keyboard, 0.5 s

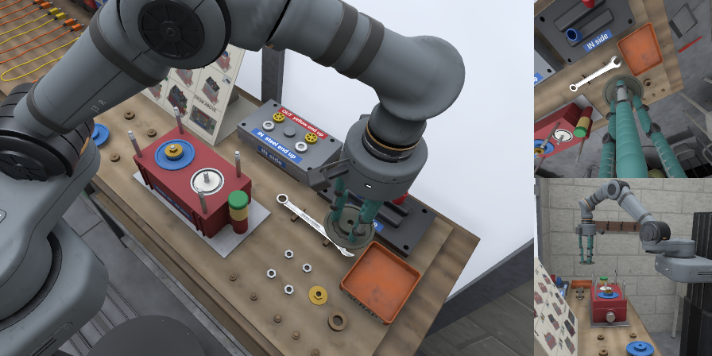R 155 518 288, -1 100 0, 88 1 -47, 38. Base. Camera 1560, 2 81 59, 100 -2 0

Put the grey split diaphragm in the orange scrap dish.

> d73 f67 s38 e6 x3
